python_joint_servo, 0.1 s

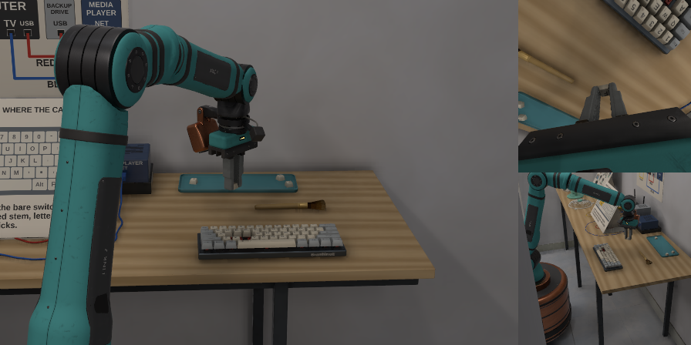R joints -23 12 97 0 70 -72, 709 271 847, 0 1 -100, -100 -7 0, 17. Base. Camera -563 -982 1486, 69 64 -33, 68 -73 1
arm.servo_j([-0.395, 0.206, 1.701, 0.006, 1.228, -1.251])
arm.gripper.move(0.017)
base.move(0.000, 0.000, 0.000)

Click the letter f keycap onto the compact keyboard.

arm.servo_j([-0.320, 0.095, 1.851, -0.004, 1.193, -0.868])
arm.gripper.move(0.011)
